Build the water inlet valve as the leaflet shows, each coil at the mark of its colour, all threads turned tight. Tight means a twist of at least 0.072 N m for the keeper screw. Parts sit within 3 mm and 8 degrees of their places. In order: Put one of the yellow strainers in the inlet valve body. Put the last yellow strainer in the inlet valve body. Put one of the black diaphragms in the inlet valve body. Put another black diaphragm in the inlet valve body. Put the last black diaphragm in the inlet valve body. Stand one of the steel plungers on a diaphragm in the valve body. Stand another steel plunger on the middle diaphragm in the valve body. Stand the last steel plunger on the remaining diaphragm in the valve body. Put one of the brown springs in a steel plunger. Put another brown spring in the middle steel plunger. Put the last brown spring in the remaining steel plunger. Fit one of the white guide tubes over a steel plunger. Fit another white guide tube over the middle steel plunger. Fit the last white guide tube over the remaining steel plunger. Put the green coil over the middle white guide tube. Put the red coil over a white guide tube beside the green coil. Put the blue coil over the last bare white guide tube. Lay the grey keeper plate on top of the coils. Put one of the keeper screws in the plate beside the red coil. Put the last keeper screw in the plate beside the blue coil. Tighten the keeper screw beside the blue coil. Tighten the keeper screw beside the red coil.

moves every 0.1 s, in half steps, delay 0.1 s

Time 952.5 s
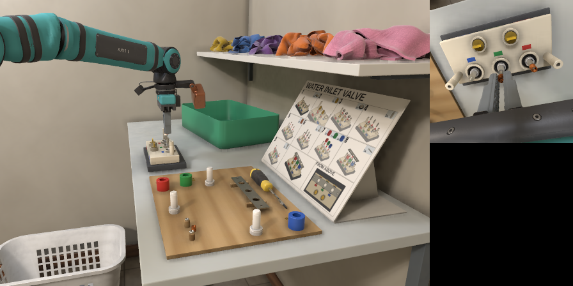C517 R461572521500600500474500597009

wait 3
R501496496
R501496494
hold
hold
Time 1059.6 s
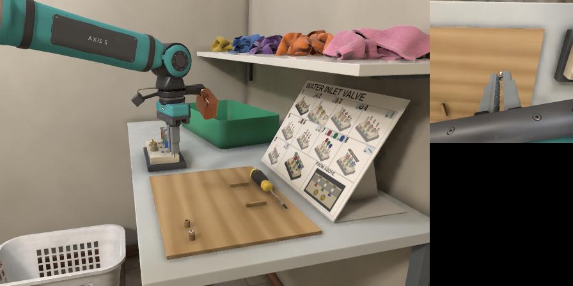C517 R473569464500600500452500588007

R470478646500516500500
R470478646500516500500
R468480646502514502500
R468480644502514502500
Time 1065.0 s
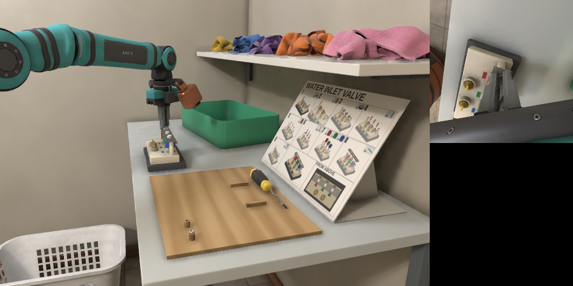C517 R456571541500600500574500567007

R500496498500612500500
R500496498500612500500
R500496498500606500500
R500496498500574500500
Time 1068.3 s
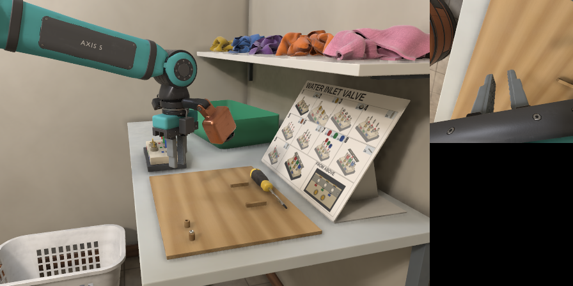C517 R478574442500600500557500582020

R530518354500448500500
R530518354500454500500
R530522356498458498500
R527524369498466498500
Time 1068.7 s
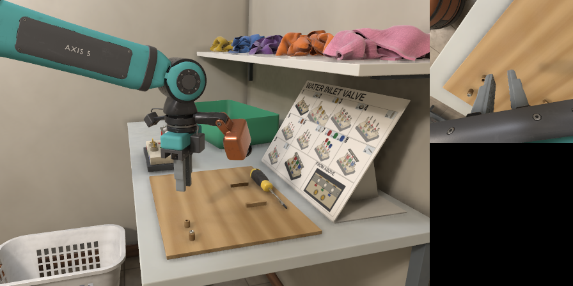C517 R484577416499600501529499596020

R522524386498472498500
R517524414498482498500
R512524445
R505520473
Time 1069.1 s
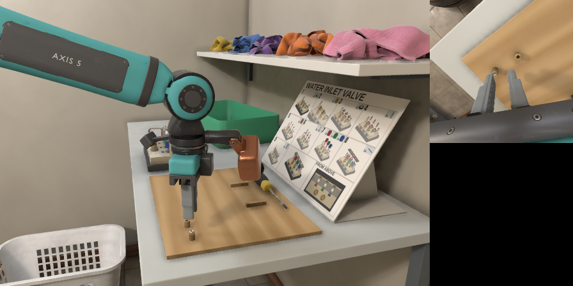C517 R488582397500600500513500599020

R502512489
R499502496500500500500
hold
hold
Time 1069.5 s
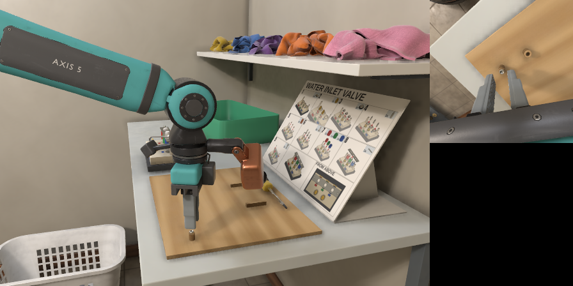C517 R489585395500600500513500599020

hold
hold
R498498502
R497498505
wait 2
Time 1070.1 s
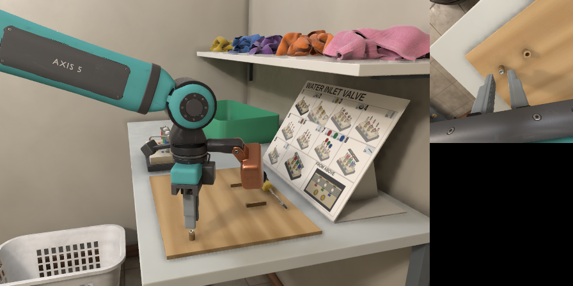C517 R489585395500600500513500599020

hold
R498508500
R498520500
R498526500
R498522500
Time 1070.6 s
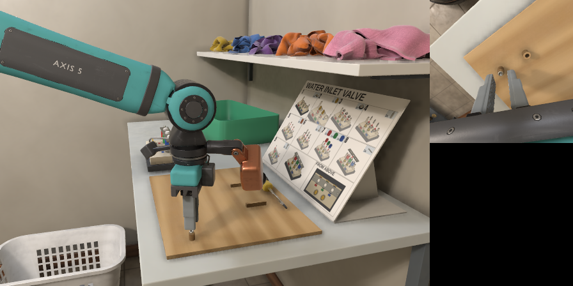C517 R489586395500600500513500599020

hold
hold
R498498498
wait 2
R498498500500500500480
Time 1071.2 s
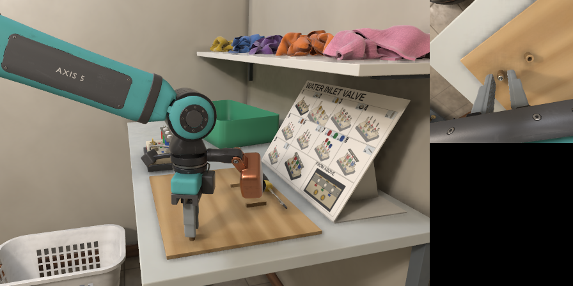C517 R489589395500600500513500599020

hold
hold
hold
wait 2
R498468500
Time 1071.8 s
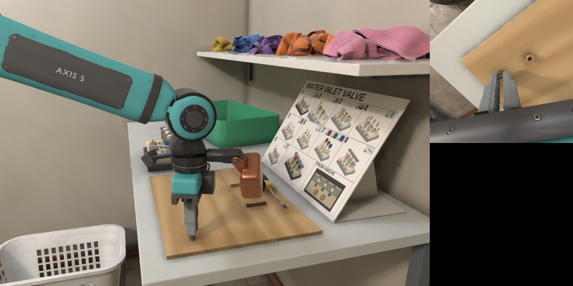C517 R489589395500600500513500599007

R497442505
R492430524500498500500
R487442551500496500500
R482456589500492500500
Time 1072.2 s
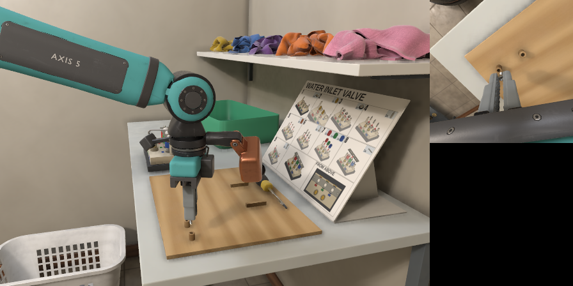C517 R488581397500600500512500599007

R477462616500490500500
R472468633500486500500
R471470640502484500500
R471472642502482500500
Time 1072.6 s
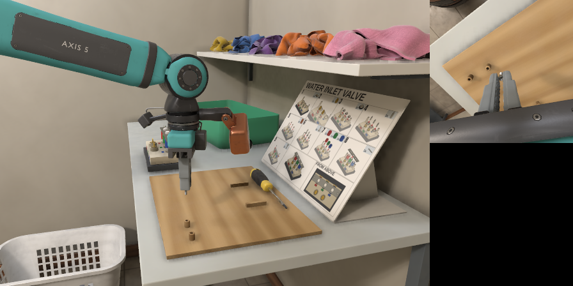C517 R484574418500600499505501600007

R471474642502482500500
R471478642502482502500
R471478642502482502500
R471478642502482502500
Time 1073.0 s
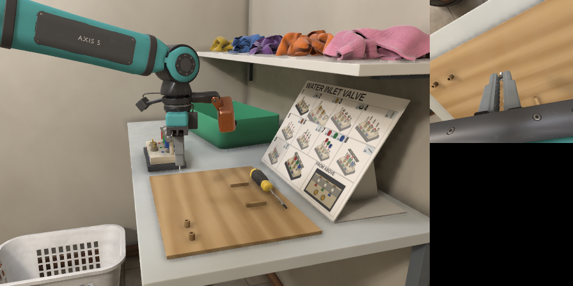C517 R479570443500600500494500600007

R470480644500482500500
R470480644500482500500
R471482642502484500500
R473484639502486500500
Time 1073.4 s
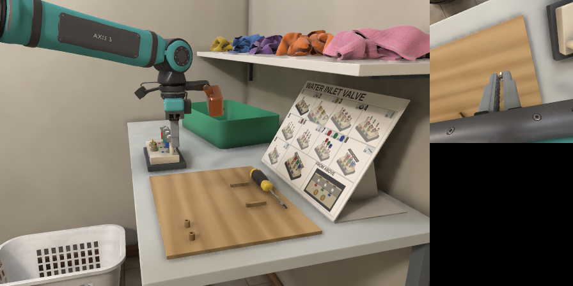C517 R473566469500600499483501598007

R474486633502488502500
R475492618502490502500
R479498597502492502500
R486506566
